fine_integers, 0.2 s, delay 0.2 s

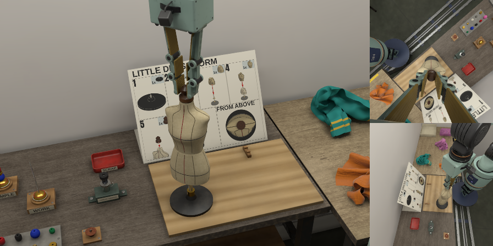R 626 49 402, -1 0 -100, 100 9 -1, 25. Camera -20 800 1009, 53 -61 -59, -77 -63 -4
62617,4915,40212,-21126,-23198,53,2468

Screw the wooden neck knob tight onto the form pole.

62536,4850,40109,-27408,-15255,20,0
